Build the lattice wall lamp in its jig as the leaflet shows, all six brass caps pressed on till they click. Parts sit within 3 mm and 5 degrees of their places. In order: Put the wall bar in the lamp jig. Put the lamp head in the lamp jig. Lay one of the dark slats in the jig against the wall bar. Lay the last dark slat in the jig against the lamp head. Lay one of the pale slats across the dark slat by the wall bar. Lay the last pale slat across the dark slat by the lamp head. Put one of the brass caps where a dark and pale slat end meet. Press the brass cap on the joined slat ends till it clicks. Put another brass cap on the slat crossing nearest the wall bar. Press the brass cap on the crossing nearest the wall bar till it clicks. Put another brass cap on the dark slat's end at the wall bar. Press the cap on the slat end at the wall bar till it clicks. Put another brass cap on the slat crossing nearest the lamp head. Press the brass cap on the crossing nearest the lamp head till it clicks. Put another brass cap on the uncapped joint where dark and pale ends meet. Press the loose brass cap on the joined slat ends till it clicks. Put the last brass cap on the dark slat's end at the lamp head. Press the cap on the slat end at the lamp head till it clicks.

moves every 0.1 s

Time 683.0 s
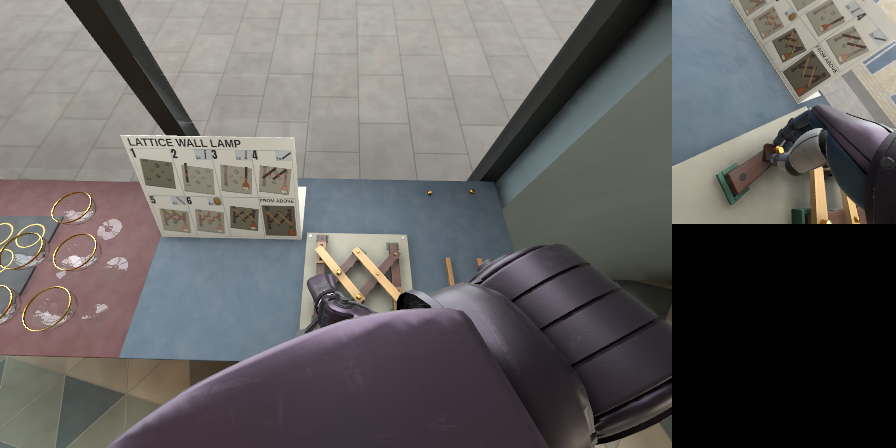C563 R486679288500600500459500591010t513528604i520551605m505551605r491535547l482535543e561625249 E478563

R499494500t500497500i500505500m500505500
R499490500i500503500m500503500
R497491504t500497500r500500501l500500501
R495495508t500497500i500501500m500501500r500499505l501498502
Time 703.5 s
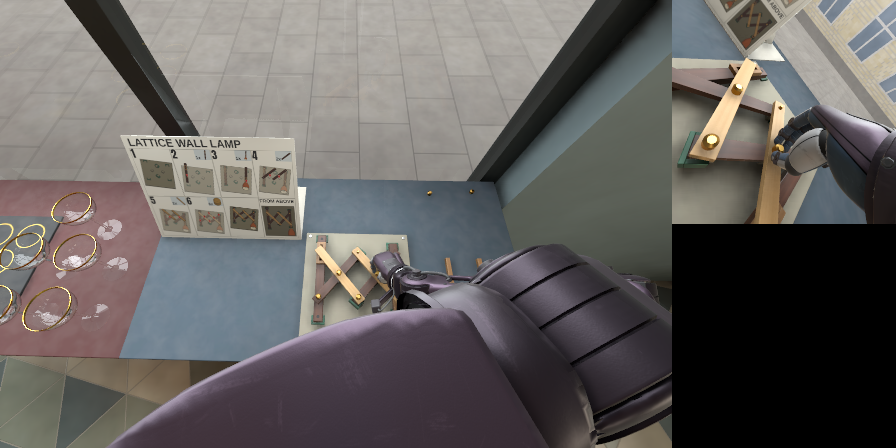C563 R525677301500600500468500595007t514531603i520552605m505550604r492536547l482535543e591601268 E478563

R498500501t501500500i500499500m500499500
R498499501t500498500i500502500m500502500
R498497501t500497500i500505500m500504500
R498493501i500504500m500504500
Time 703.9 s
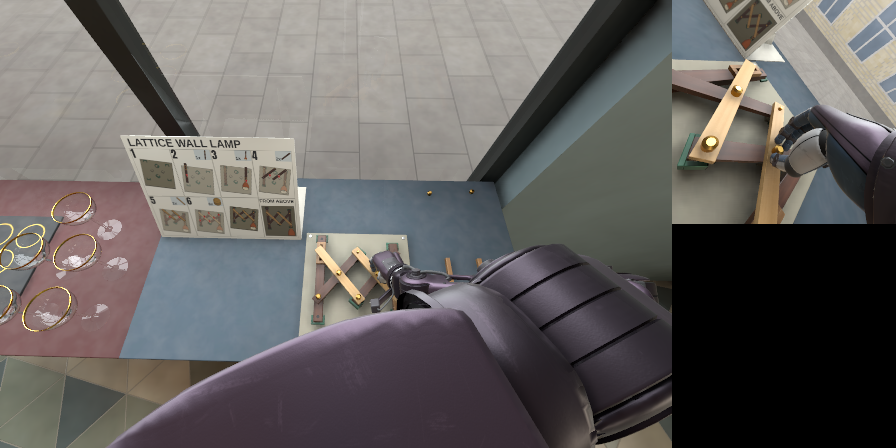C563 R525676302500600500468500595013t514528604i520555605m505553604r492536547l482535543e591601268 E478563

R498490501t500498500i500502500
R498491504t500497500m500502500r500500501l500500502
R496495508t499496500r500498505l500498504
R495499511t499496501i500501500m500502501r500499504l501497504
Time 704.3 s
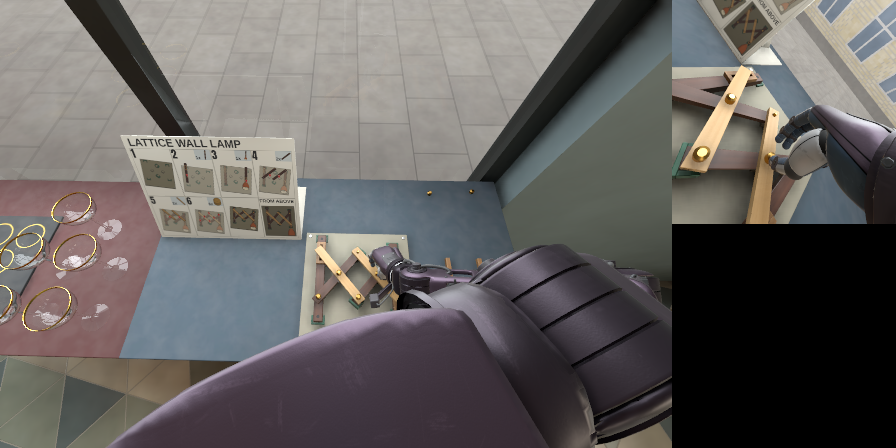C563 R524673303500600500468500595018t513525604i520556605m505555604r492535548l482535545e592600270 E478563

R496501510r500499505l501498504
R497502506r500499504l500500502e498500507
R498503502r500499504l500500502e499500505
Rr500500502e500500502
